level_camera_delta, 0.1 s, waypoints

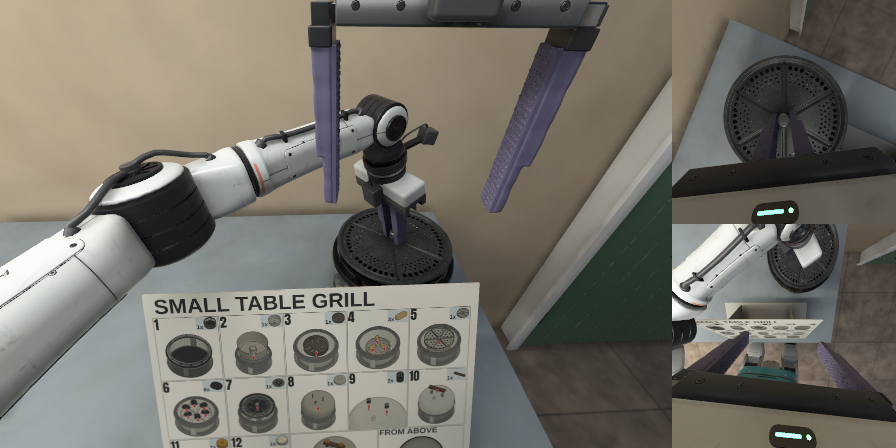R 66 134 210, 0 100 0, 99 0 -10, 128. L 122 391 445, 23 96 16, 57 0 -82, 21. Base. Camera 552, 0 63 77, 100 0 0

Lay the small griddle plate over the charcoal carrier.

R500500500 L499506500500500500479 B500500500
